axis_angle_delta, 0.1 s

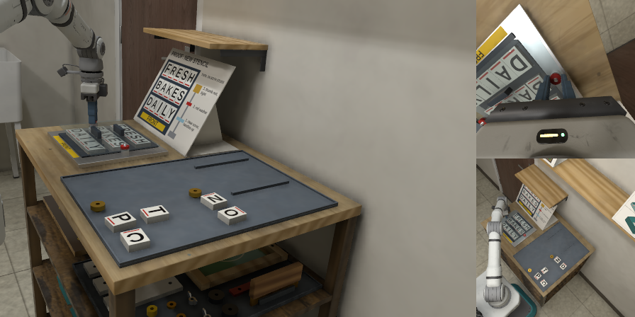R 543 537 50, 0 0 -100, 51 86 0, 22. Base. Camera 72 -747 434, 61 71 -35, 78 -62 9

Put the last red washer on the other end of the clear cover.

position: 0.0 0.0 -0.2; gripper: 1.5
